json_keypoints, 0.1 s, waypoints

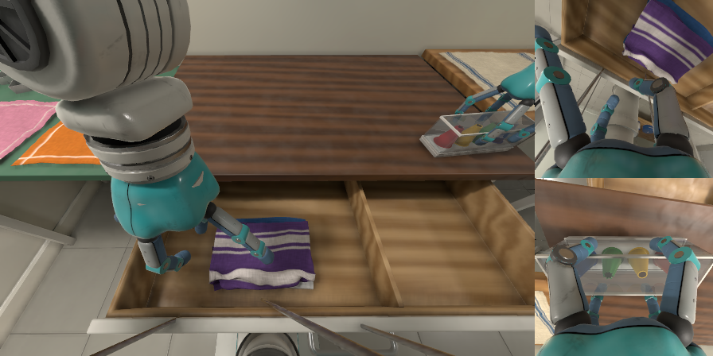R 455 -482 895, 0 0 -100, 63 78 0, 87, tips 0 -52 123, 52 0 123, 0 48 123, -47 0 123. L 210 93 928, -23 6 -97, 94 -26 -24, 24, tips 0 19 123, 96 0 108, 0 -19 123, -96 0 108. Base. Head -1 56. Camera 147 -1 1157, 56 -1 -83, -1 -100 0
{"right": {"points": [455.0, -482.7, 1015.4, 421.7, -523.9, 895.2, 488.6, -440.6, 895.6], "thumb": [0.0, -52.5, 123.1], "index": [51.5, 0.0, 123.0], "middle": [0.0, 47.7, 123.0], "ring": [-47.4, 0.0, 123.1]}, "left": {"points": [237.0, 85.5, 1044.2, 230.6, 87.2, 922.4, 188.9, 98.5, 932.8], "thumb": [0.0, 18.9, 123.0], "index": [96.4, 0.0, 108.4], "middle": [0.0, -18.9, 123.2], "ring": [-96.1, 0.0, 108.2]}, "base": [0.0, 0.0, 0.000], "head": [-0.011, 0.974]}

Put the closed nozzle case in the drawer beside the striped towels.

{"right": {"points": [454.5, -482.2, 1020.5, 426.2, -518.5, 900.6, 482.7, -446.1, 900.5], "thumb": [0.0, -38.8, 123.0], "index": [28.3, 0.0, 120.9], "middle": [0.0, 24.9, 119.7], "ring": [-25.2, 0.0, 119.9]}, "left": {"points": [237.6, 85.7, 1043.8, 231.5, 87.3, 921.9, 189.3, 98.8, 932.5], "thumb": [0.0, 18.8, 122.6], "index": [96.4, 0.0, 108.5], "middle": [0.0, -19.1, 123.3], "ring": [-96.2, 0.0, 108.2]}, "base": [0.2, 0.0, 0.000], "head": [-0.020, 0.972]}
